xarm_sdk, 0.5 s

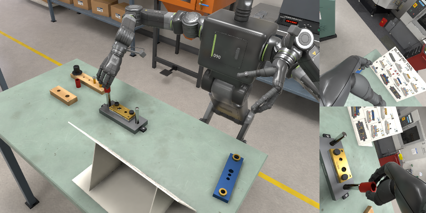R 454 -374 158, 22 -32 -92, 86 51 2, 22, tips 14 26 124, 20 63 126, 5 63 125, -12 56 121, -27 58 109. L 404 214 370, 57 -68 -47, -55 -73 40, 96, tips 15 12 123, 21 -106 124, 4 -106 125, -13 -107 122, -28 -104 102. Base. Camera 1087 369 816, -63 -45 -63, -61 79 5
right.set_servo_cartesian([453.8, -374.1, 157.7, 178.6, 22.8, 120.2])
right.set_gripper_position(196)
right.move_thumb(14.2, 25.8, 124.4)
right.move_index(20.4, 62.5, 126.5)
right.move_middle(4.5, 63.3, 125.1)
right.move_ring(-12.2, 55.7, 121.4)
right.move_little(-27.1, 57.7, 109.5)
left.set_servo_cartesian([404.2, 214.0, 370.1, 139.8, -52.1, -3.2])
left.set_gripper_position(850)
left.move_thumb(15.0, 12.0, 123.1)
left.move_index(21.1, -105.6, 124.2)
left.move_middle(4.0, -106.2, 125.3)
left.move_ring(-12.6, -106.9, 121.5)
left.move_little(-28.2, -104.4, 102.2)
base.move(0.0, 0.0, 0.0)

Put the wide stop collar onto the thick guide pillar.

right.set_servo_cartesian([453.2, -373.9, 146.5, 178.4, 22.3, 120.0])
right.set_gripper_position(64)
right.move_thumb(16.1, 43.7, 119.5)
right.move_index(19.8, 47.6, 121.5)
right.move_middle(4.1, 59.5, 123.6)
right.move_little(-27.0, 57.6, 109.5)
left.set_servo_cartesian([404.4, 214.0, 370.0, 139.6, -52.1, -3.1])
base.move(0.0, -0.1, 0.0)
